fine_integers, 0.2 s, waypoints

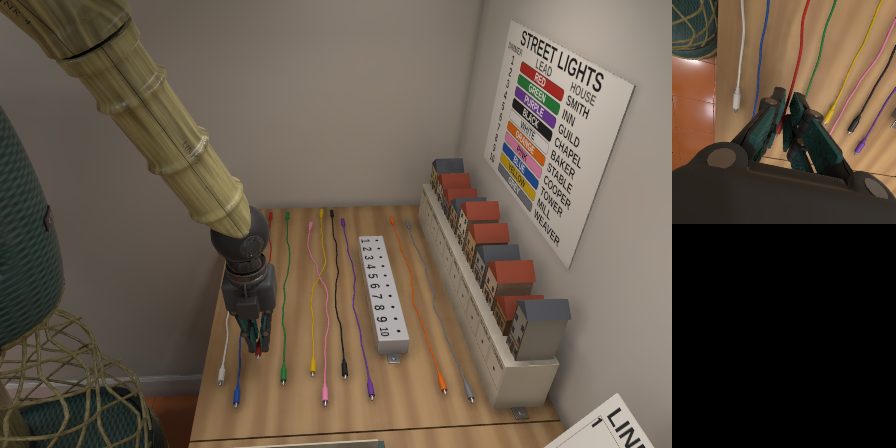R 551 -328 78, 5 4 -100, 96 -28 4, 9. Base. Camera 483 -939 718, 27 79 -55, 95 -32 1
55102,-32795,7829,-25115,-18832,-1049,927,0,0,0

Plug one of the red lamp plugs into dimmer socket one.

57782,-30517,11700,-26128,-17400,-3538,25,1,0,1
